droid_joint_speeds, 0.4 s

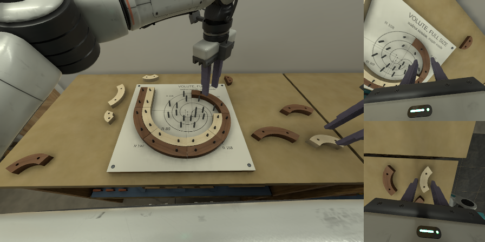R joints 108 96 -91 114 -85 106 -63, 316 -476 53, 0 0 -100, -99 13 0, 44. L joints 106 -12 -95 49 -71 88 -77, 508 -120 82, 3 -11 -99, 67 -74 10, 44. Torso joints 285. Base. Head -2 53. Camera 144 -3 366, 60 -2 -80, -4 -100 0

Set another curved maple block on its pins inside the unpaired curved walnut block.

[0.00, 0.00, 0.00, 0.00, 0.00, 0.00, 0.00, 0.65, 0.03, 0.67, -0.03, 0.64, -0.04, 0.03, -0.54, 0.66, 0.000, 0.000, 0.000, 0.000, 0.00, 0.00]
